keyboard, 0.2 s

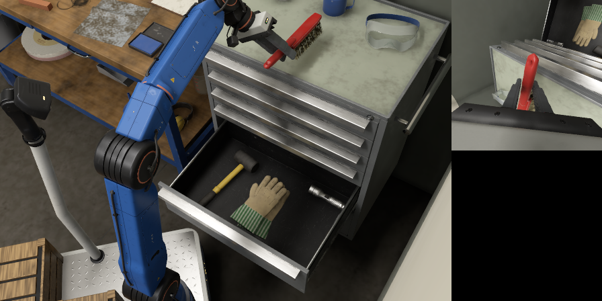R 87 1030 1032, 66 75 -5, -65 60 45, 30. Camera 2080, -8 82 56, 100 9 0

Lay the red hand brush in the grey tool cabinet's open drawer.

> a13 r1 s36 i1 e4 l1 x30
